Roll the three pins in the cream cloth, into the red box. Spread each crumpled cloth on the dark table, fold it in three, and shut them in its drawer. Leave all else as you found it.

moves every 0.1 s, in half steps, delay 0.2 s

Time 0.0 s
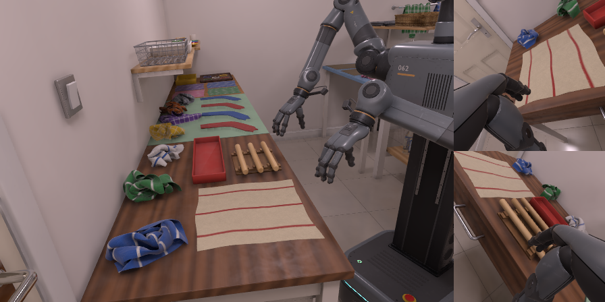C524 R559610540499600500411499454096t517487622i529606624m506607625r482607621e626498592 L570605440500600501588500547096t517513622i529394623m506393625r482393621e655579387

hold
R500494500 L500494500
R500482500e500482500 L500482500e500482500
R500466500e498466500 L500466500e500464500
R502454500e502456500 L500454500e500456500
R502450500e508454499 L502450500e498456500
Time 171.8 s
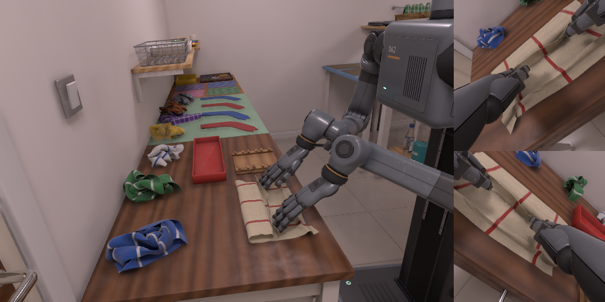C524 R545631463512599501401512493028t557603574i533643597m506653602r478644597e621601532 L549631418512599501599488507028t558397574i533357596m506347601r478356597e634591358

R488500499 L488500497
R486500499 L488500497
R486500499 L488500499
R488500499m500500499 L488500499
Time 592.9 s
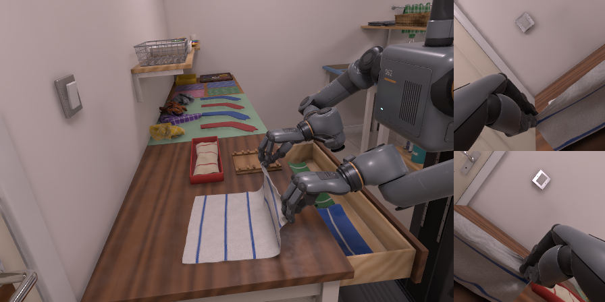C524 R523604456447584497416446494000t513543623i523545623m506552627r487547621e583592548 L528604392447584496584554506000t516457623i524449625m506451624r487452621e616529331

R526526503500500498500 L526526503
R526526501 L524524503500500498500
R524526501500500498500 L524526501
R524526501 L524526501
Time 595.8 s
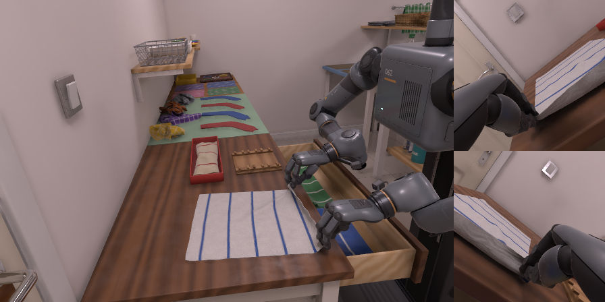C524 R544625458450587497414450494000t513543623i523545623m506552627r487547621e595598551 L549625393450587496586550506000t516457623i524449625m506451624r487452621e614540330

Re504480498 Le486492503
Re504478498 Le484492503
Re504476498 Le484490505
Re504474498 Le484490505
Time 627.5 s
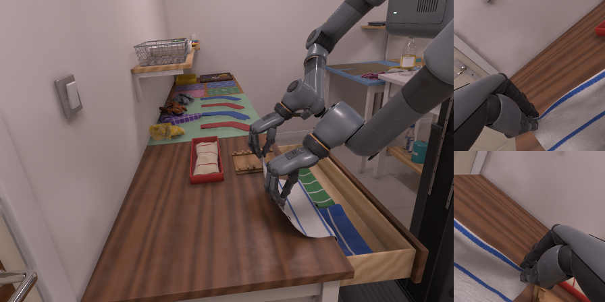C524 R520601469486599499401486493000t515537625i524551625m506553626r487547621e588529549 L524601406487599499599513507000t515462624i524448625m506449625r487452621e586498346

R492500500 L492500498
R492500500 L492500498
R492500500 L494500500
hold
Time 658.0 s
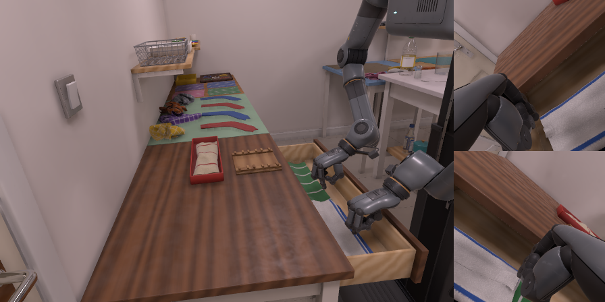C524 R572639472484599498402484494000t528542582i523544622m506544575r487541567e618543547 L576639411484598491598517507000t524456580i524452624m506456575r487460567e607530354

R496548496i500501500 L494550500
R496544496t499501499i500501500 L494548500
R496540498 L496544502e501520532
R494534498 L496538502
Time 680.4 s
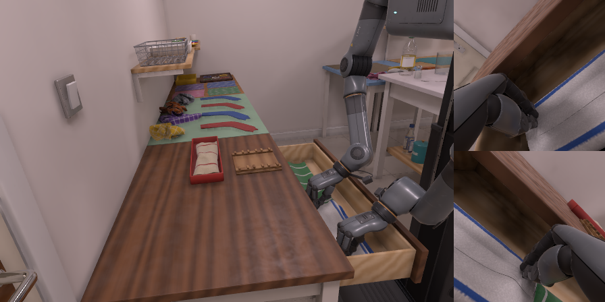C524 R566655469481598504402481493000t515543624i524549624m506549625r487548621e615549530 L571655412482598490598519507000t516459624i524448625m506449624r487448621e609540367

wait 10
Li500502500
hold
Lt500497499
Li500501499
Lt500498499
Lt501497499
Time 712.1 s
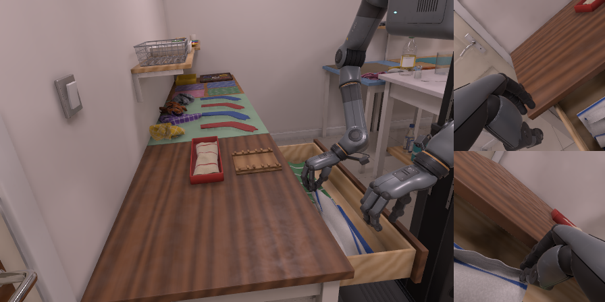C524 R563640475473596498404473493000t517536625i524550625m506554626r487548621e615544544 L579610389491600500599509507035t517479623i526428625m506428625r485427621e615498332

L496522544500500502500e483546523
L496526546500500504500e483550525
L496530546e485552529
L494534546498500504500e486554533
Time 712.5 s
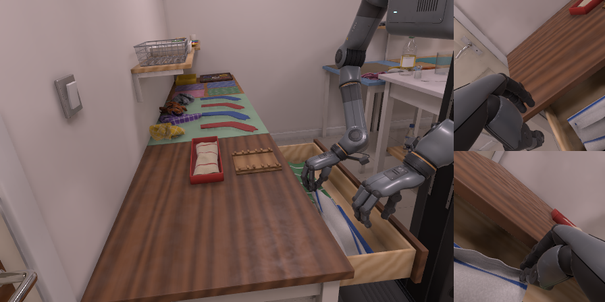C524 R563640475473596498404473493000t517536625i524550625m506554626r487548621e615544544 L578615398490599500599510507042t517483623i526424625m506424625r485424621e611506335

L492536546498500506500e488554538
L492538546500500506500e488554540
L492542544500500506500
L490546542500500506500
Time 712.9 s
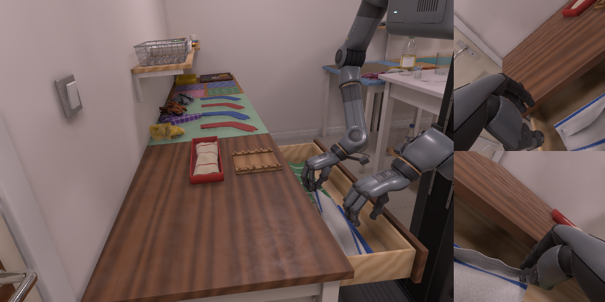C524 R563640475473596498404473493000t517536625i524550625m506554626r487548621e615544544 L576622408486599499599514507042t517483623i526424625m506424625r485424621e608517343

L488548538500500506500
L488548534500500506500
L491546532e496538546
L489544528500500504500e496532544
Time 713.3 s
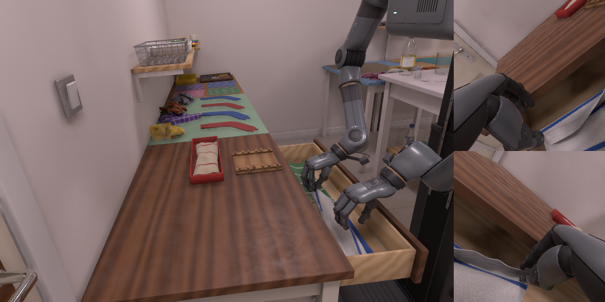C524 R563640475473596498404473493000t517536625i524550625m506554626r487548621e615544545 L574631416482598498598518507042t517483623i526424625m506424625r485424621e607528352

L489542524500500504500e500530540
L491540518500500504500e502526536
L493534514
L496520508
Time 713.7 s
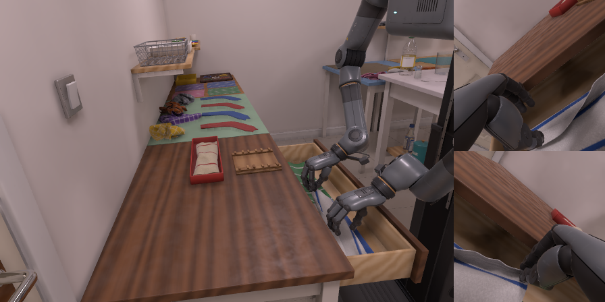C524 R563640475473596498404473493000t517536625i524550625m506554626r487548621e615544544 L571642423478598498597522507042t517483623i526424625m506424625r485424621e607536361

hold
hold
hold
hold
L500500502
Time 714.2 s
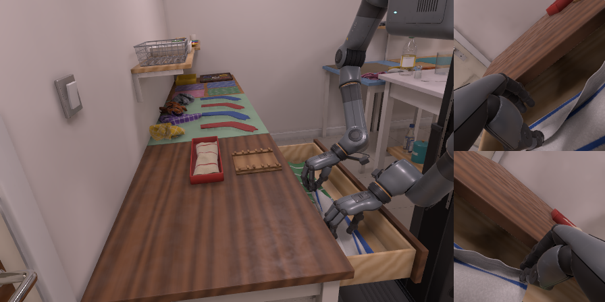C524 R563640475473596498404473493000t517536625i524550625m506554626r487548621e615544544 L571645424478598498597522507042t517483623i526424625m506424625r485424621e607539366

L500502508
L500504510498500500500
L500506510
L499506512498500500500
L499506512498500500500
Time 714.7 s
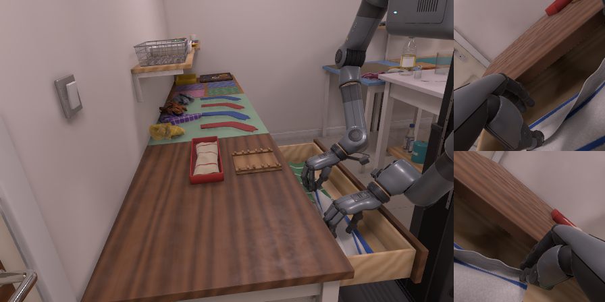C524 R563640475473596498404473493000t517536625i524550625m506554626r487548621e615544544 L570646425478597498597522507042t517483623i526424625m506424625r485424621e607540367

L500506510
L500506510498500500500
L500506510
L500506508498498500500
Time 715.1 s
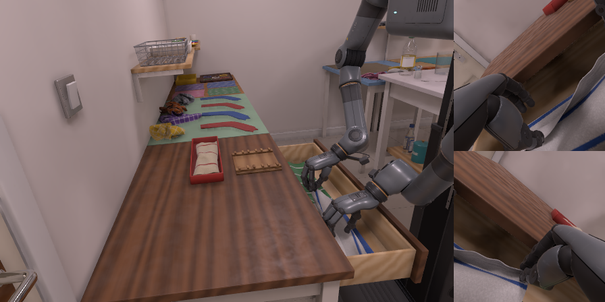C524 R563640475473596498404473493000t517536625i524550625m506554626r487548621e615544544 L570647427478597496597522507042t517483623i526424625m506424625r485424621e608541369

L500506508496498500500
L500508510
L500510508
L500510508498500500500
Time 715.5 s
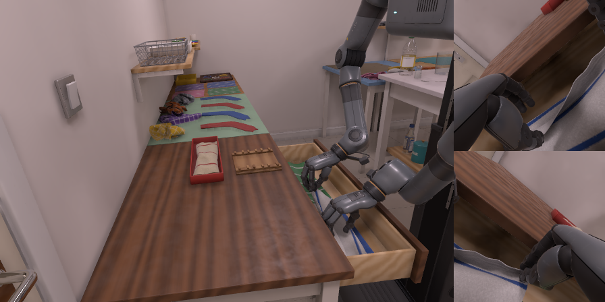C524 R563640475473596498404473493000t517536625i524550625m506554626r487548621e615544544 L570649429478597494597522507042t517483623i526424625m506424625r485424621e608543372

L500510508
L500508506498500500500
L500510504498500500500
L500510506498500500500
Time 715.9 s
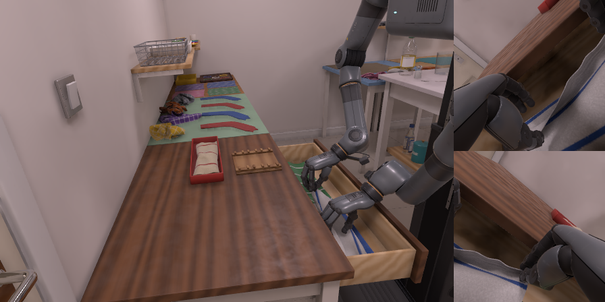C524 R563640475473596498404473493000t517536625i524550625m506554626r487548621e615544544 L570650431478597493597522507042t517483623i526424625m506424625r485424621e609544375

L500510506498500500500
L500510504
L500510504498500500500
L500510502
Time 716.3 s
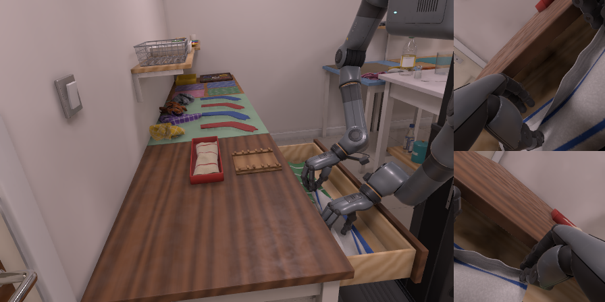C524 R563640475473596498404473493000t517536625i524550625m506554626r487548621e615544544 L570653432478597492597522507042t517483623i526424625m506424625r485424621e610545378

L500510502
L500508502
hold
hold
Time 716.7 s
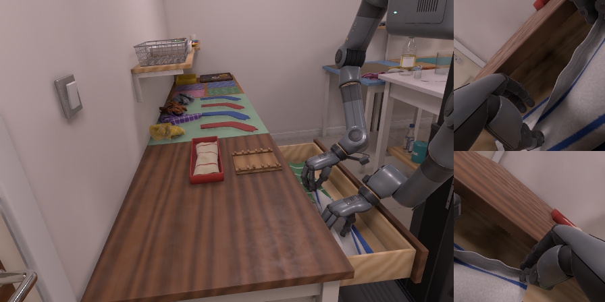C524 R563640475473596498404473493000t517536625i524550625m506554626r487548621e615544544 L570655433478597490597523507042t517483623i526424625m506424625r485424621e610547381

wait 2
L498500500t500494500i500505500m500505500r500505500
hold
Li500505500m500505500r500506500
L498502500498498500500t500496500i500505500m500505500r500506500
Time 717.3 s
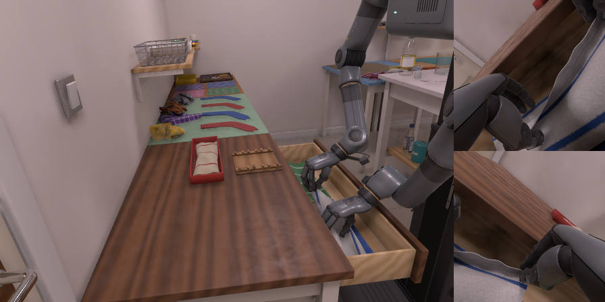C524 R563640475473596498404473493000t517536625i524550625m506554626r487548621e615544544 L570656433478597490597522507037t517480623i526427625m506426625r485426621e610547381

Lt500497500i500505500m500505500r501506500
L498502502t500497500i500505500m500505500r501506500
Lt500496500i500505500m500505500r501506500
L496502500i500505500m500505500r501506500
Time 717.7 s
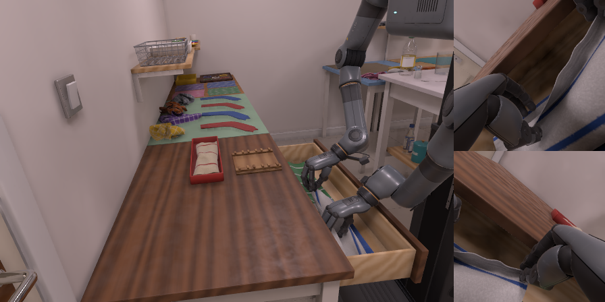C524 R563640475473596498404473493000t517536625i524550625m506554626r487548621e615544544 L569656433478597489597522507026t517475623i525433625m506433625r486434621e611547382

Lt500496500i500505500m500505500r501506500
L496500500t500496500i500505500m500505500r501506500
Lt500496500i500505500m500505500r501506500
L498502500t500496500i499505500m500505500r501506499
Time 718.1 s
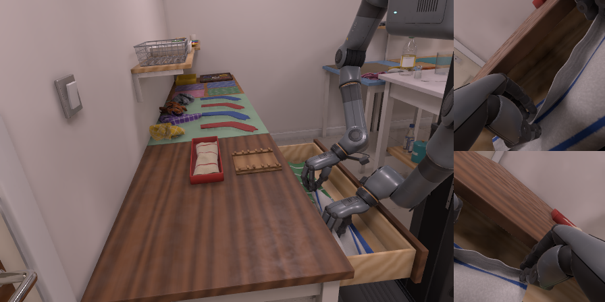C524 R563640475473596498404473493000t517536625i524550625m506554626r487548621e615544544 L569656433478597489597522507015t517471624i525439625m506439625r486441621e611547382

L498502500t500496500i499505500m500505500r501506499
Lt500495500i499506500m500505500r501506500
L498500500t499495500i499506500m500506500
Lt499495500i499506499m500506500
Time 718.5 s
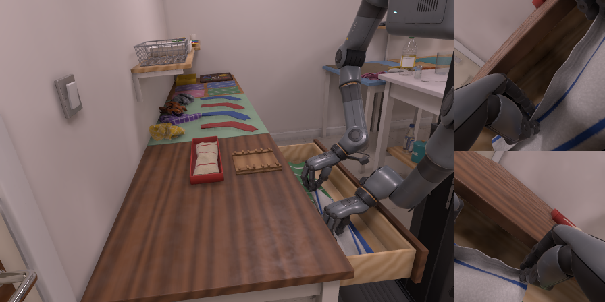C524 R563640475473596498404473493000t517536625i524550625m506554626r487548621e615544544 L568657433478597489597522507004t517466624i524445625m506445625r487449621e610547383

L498500500t500495500m500505500
Lt500493500
Lt501492498i500505498m500503498
Lt502482493i499511495m500507496
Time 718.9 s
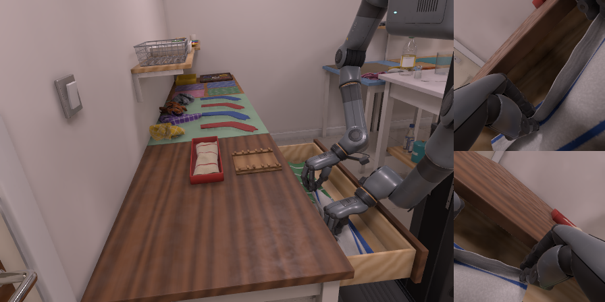C524 R563640475473596498404473493000t517536625i524550625m506554626r487548621e615544544 L568657433478597490597522507000t516464625i524449625m506450626r487452621e610547383

Lt503474489i499516493m500509495
Lt503473489i499517493m500510495
hold
hold
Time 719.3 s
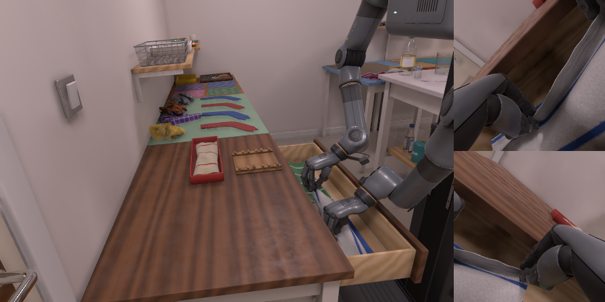C524 R563640475473596498404473493000t517536625i524550625m506554626r487548621e615544544 L568657433478597490597522507000t516462624i524449625m506451625r487452621e610547383

hold
hold
R500502500 L500498498502500502500e492496498
R500502500498498500500 L498496496504502502500
R500504500 L496492494506502502500
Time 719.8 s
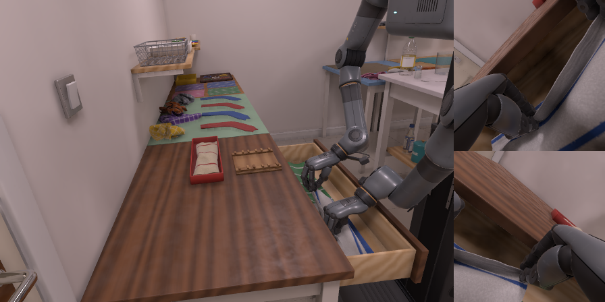C524 R563640475473596498404473493000t517536625i524550625m506554626r487548621e615544544 L568657433478597490597523508000t516462624i524450625m506451625r487452621e610547383

R500504502498498502500 L498492494508502502500
R500504500496500502500 L498492492508502502500
R500504500496500500500 L498490492508502502500
R500504498 L498490492506502502500
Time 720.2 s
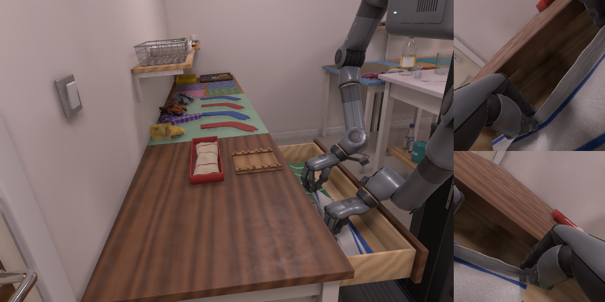C524 R563641475472596496404472493000t517536625i524550625m506554626r487548621e615544544 L567655432476597495597524507000t516462624i524450625m506451625r487452621e609546380

R500506500498498500500 L498490494506502502500
R500506500 L498490496506502502500
R500504500498500500500 L500490494506502502500
R500504498498500500500 L500488494504502502500
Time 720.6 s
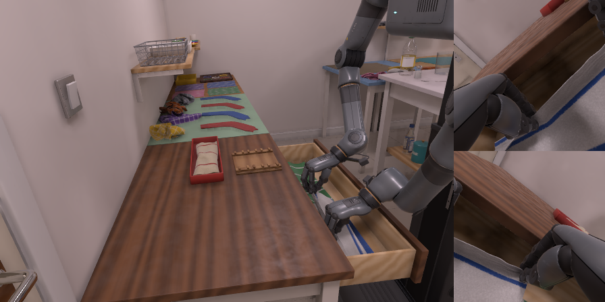C524 R563642475473596494404472492000t517536625i524550625m506554626r487548621e615544544 L567653431475597500596525507000t516462624i524450625m506451625r487452621e608544376

R500506498 L500488494504500502500
R500506498 L500490496504500502500
R500504498498500500500 L500490496504502502500
R500504496 L500490496
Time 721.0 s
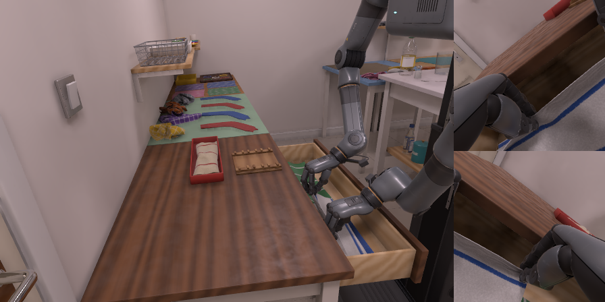C524 R563643474473596493404472493000t517536625i524550625m506554626r487548621e614544543 L567651430473596503596526507000t516462624i524450625m506451625r487452621e607543373

R500506496 L500490496502500500500t504473489
R500506498 L500490498504500500500
R500504498 L500490498
R500502498
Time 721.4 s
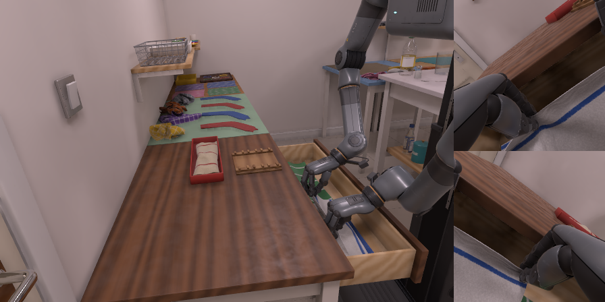C524 R563645474473596492404472493000t517536625i524550625m506554626r487548621e614545542 L567648429473596505596527507000t516462624i524450625m506451625r487452621e607541371

L498496498500500502500
L500498500
hold
hold
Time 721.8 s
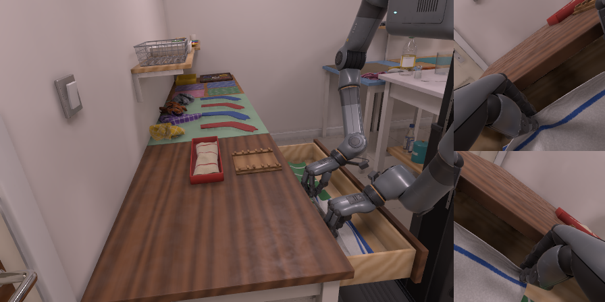C524 R563645473473596492404472493000t517536625i524550625m506554626r487548621e614545542 L566647429472596506596528507000t516462624i524450625m506451626r487452621e606541369

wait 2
R498502500 L500502500500502500500
R498504500 L498504500
R498506500498498502500 L498506500500504502500
R498508500 L498508500500504502500
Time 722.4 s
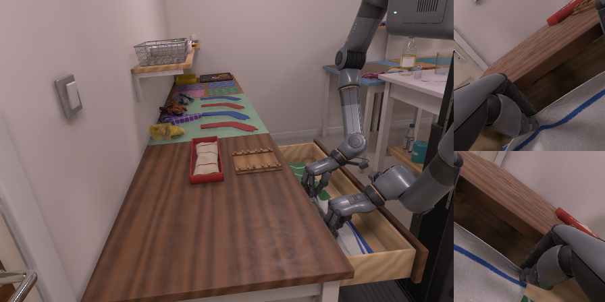C524 R563645473473596492404472493000t517536625i524550625m506554626r487548621e614545541 L567647429472596506596528507000t516462624i524450625m506451626r487452621e606541370

R496508500 L498510500500504502500
R496508500500500502500 L498510500500504502500
R496510500 L498510500500506502500
R498510500 L498512500
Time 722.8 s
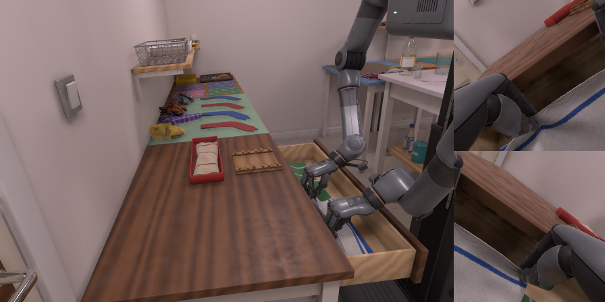C524 R562647473472596491405471492000t517536625i524550625m506554626r487548621e614545540 L566649429471595507596529504000t516462624i524450625m506451626r487452621e606541371

R498510500500500502500 L498512500502504502500
R498510500 L500512498
R498510500 L502510498500502500500
R498510500 L502510500500502500500
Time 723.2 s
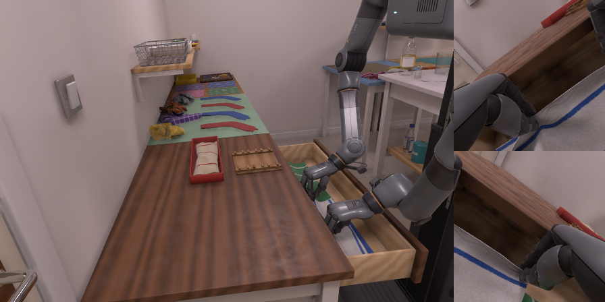C524 R562649473470595491405470493000t517536625i524550625m506554626r487548621e613546538 L565651429470595508595530501000t516462624i524450625m506451626r487452621e606542373

R500510500500500502500 L500512500500502502500
R500510500 L500512500500502502500
R500510500 L502510500
R498510500 L502510500
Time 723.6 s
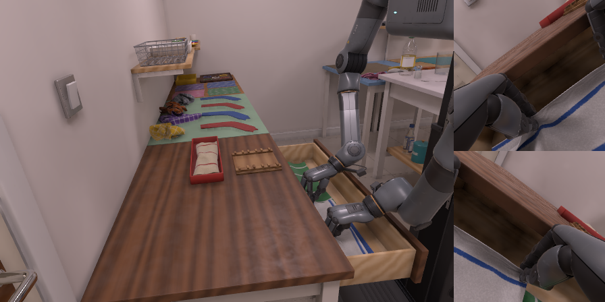C524 R561651473470595491405469492000t517536625i524550625m506554626r487548621e613547536 L566654429469595509595531500000t516462624i524450625m506451626r487452621e607543375

R498510500500500502500 L500510500500500502500
R500508498 L500508500
R502506500 L500506500
L500504500
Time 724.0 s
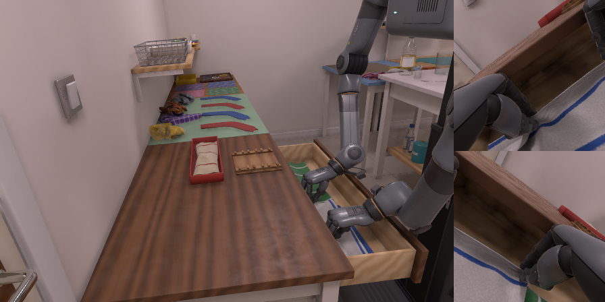C524 R561653473469594490406468493000t517536625i524550625m506554626r487548621e613548533 L566656429468594509595532499000t516462624i524450625m506451626r487452621e608545377

R500502500
hold
hold
hold
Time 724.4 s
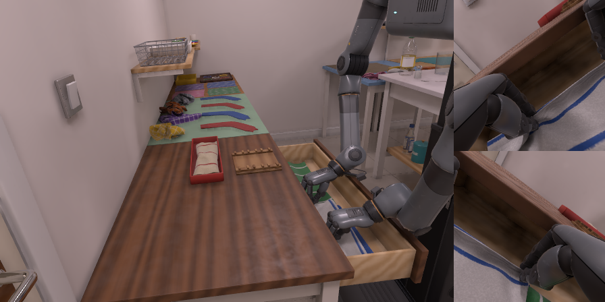C524 R561654473468594490406468493000t517536625i524550625m506554626r487548621e613548533 L566657429468594509595532499000t516462624i524450625m506451626r487452621e609545378

L500500500500500502500
R498500500500500502500 L498500500
R498500500500502504500 L496502500500498504500
R496500498500502504500 L494502498500498504500
R496500498500500504500 L496500498500498504500
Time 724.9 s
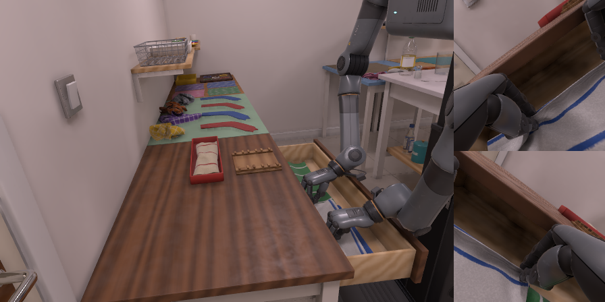C524 R561654473468594490406467493000t517536625i524550625m506554626r487548621e613548532 L566657429467594509594533499000t516462624i524450625m506451626r487452621e609545378

R496500500500500504500 L496500500500498504500
R498500500498500504500 L496500500500498504500
L496500500500498504500
R498500500500500502500
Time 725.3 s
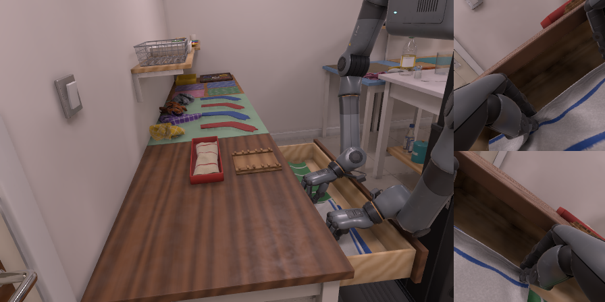C524 R560654473465593490407464493000t517536625i524550625m506554626r487548621e613549531 L565657428464593508593536500000t516462624i524450625m506451625r487452621e610546380

hold
hold
hold
Lt503476490i499513494m500506496r500499500
Lt502489495i500501498m500497498r499492500
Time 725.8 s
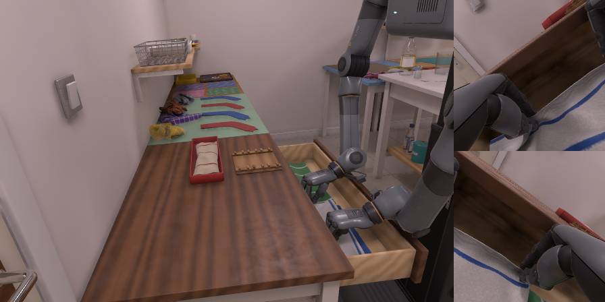C524 R560654473463592490408463493000t517536625i524550625m506554626r487548621e613549530 L564657428463592508593537501000t516462624i524450625m506451625r487452621e610547381

L498498500502498502500t501505499i501488501m500490499r499485500
Lt501510500i501488500m500485500r499484500
L498498500500500502500t501513500i501485499m500486500
L498498500500500502500t500508500i501491499m500492500
L498498500500498502500t500503500i500496500r500498500
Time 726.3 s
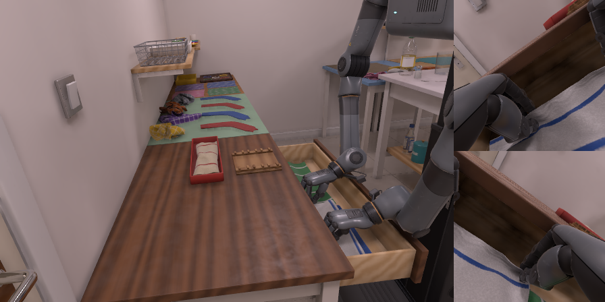C524 R560654473463592490407463493000t517536625i524550625m506554626r487548621e613549530 L564657428462592508592538502002t517463623i524444625m506445624r486442621e610547381

L498498500500498502500
L500498500500498502500
L500498500t500499500
hold
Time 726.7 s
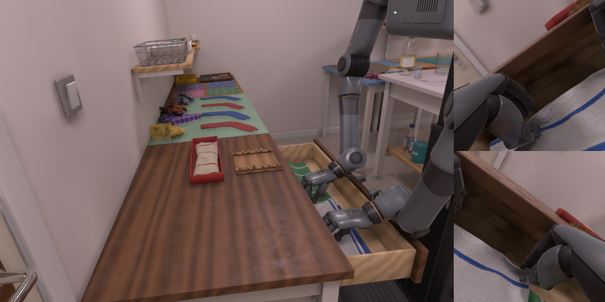C524 R560654473463592490407463493000t517536625i524550625m506554626r487548621e613549530 L563657428460591508592540503023t517473623i525434624m506434624r486434621e611547381

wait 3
L500498500
L502494500e492496498
L504490500498500500500e490494494
L504488500
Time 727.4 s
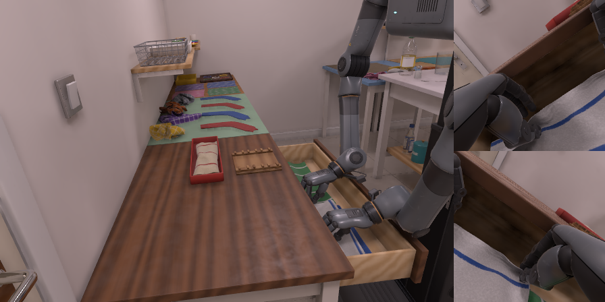C524 R560654473463592490407463493000t517536625i524550625m506554626r487548621e613549530 L563656428460591508592540503022t517472623i525434625m506434624r486434621e611547381

L504488500498498500500
L502488500498498500500
L502488502498498498500
L502486502498498498500
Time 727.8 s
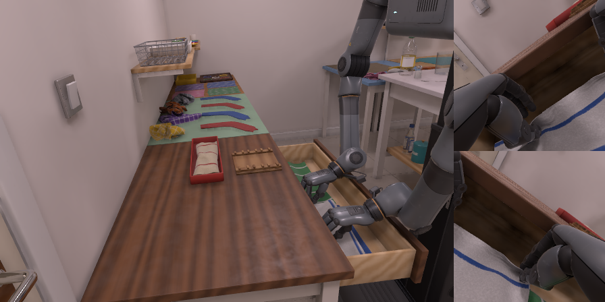C524 R560654472463592490407463493000t517536625i524550625m506554626r487548621e613549530 L564654428460591506592540503021t517472623i525434625m506435624r486434621e609546379

L496502500500500500500m500497501
Lm500496501
Lm500496501
Lm500496501
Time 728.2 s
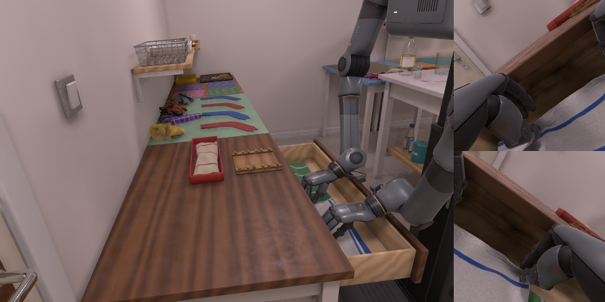C524 R560654472463592490408463493000t517536625i524550625m506554626r487548621e613549530 L565653428461592505592539504021t517472623i525434625m506436624r486434621e609545378

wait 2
L502498502498500498500m500497500
L506496502
L510494502
L510494500498500498500m500499500
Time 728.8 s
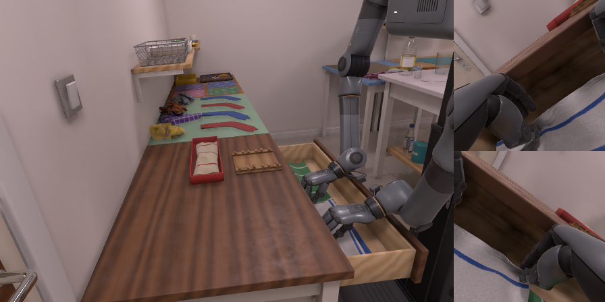C524 R560654473463592490407463493000t517536625i524550625m506554626r487548621e613549530 L565653428461592505592539504022t517472623i525434625m506433625r486434621e610546379

L510490500496498498500
L508486498496496496500m500502499
L504486498496494496500
L500486498496494496500m500502500
